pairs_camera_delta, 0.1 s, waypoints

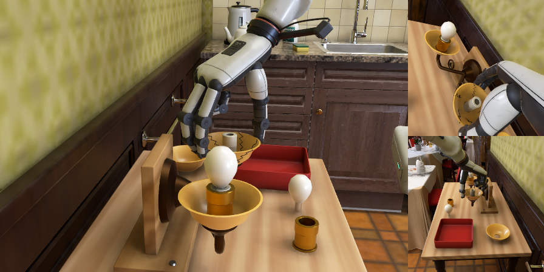R 47 7 779, -1 94 33, -87 15 -47, 108, tips 22 1 177, 34 130 178, 9 130 178, -14 57 93, -30 56 84. Camera 413, 1 -94 -33

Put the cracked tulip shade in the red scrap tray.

position x=+0 y=-1 z=+0 rotation rx=-0.2 ry=+0.0 rz=+0.1 grip=-17 thumb thumb_x=+0 thumb_y=+14 thumb_z=+1 index index_x=-1 index_y=-6 index_z=+1 middle middle_x=+0 middle_y=-8 middle_z=+0 ring ring_x=+0 ring_y=+0 ring_z=-2 little little_x=+1 little_y=+1 little_z=-4
